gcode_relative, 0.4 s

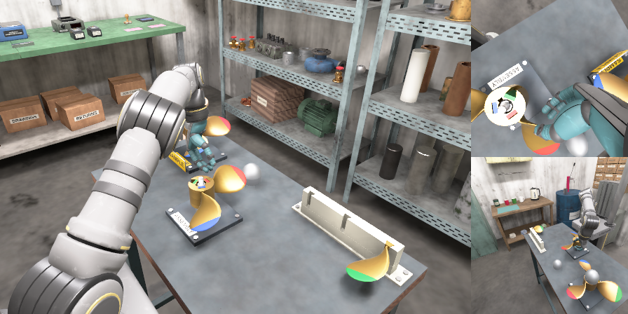R 443 266 117, 9 -78 -62, -11 61 -78, 21, tips 13 23 105, 18 56 106, 4 56 106. Base. Camera 64 -340 589, 51 67 -53, 79 -61 -1

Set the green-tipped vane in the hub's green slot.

G91 G1 X13.3 Y-40.2 Z28.8 A1.0 B1.1 C-20.4 S21.8
